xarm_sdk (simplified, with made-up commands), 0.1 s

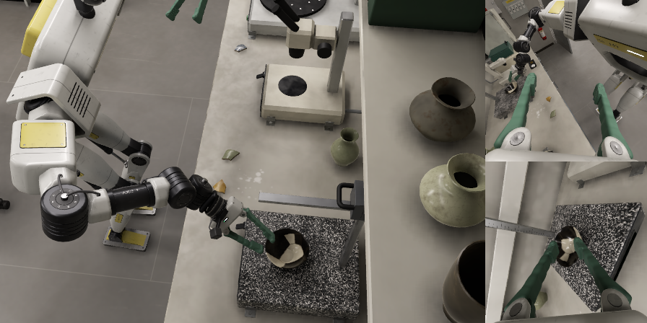R 713 -524 180, 80 -25 -55, -60 -43 -68, 34. L 398 78 458, -34 -83 -44, -74 52 -42, 124. Camera 724 -1137 1465, -7 57 -82, 99 11 0
right.set_servo_cartesian([712.7, -523.6, 179.9, -129.0, -29.5, -85.5])
right.set_gripper_position(233)
left.set_servo_cartesian([398.2, 77.7, 458.4, -136.3, -53.0, -162.4])
left.set_gripper_position(850)

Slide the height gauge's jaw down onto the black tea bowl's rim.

right.set_servo_cartesian([726.8, -502.9, 225.3, -126.6, -25.9, -88.3])
left.set_servo_cartesian([399.3, 78.1, 458.0, -136.4, -53.0, -162.3])
